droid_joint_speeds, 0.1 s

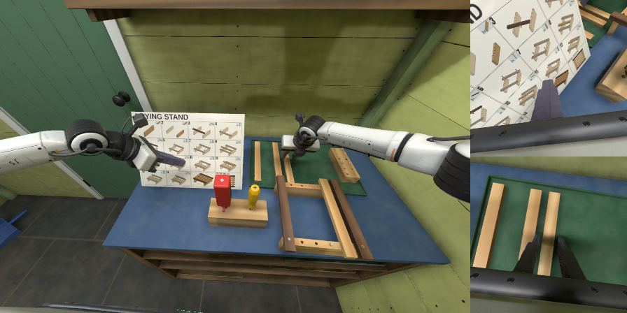R joints 83 26 -104 65 -109 53 49, 682 -192 848, 44 0 -90, 0 -100 0, 37. L joints 83 73 -93 117 -100 43 5, 510 232 952, 48 -41 -77, -65 -76 0, 0. Torso joints 386. Base. Head 5 45. Camera 151 7 1357, 71 6 -71, 9 -100 0

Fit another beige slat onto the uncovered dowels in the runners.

[-0.06, -0.03, -0.01, -0.07, -0.02, -0.05, -0.01, 0.71, 0.00, 0.00, 0.00, 0.00, 0.00, 0.00, 0.00, 1.00, -0.001, 0.000, 0.000, 0.00, 0.00, 0.00]
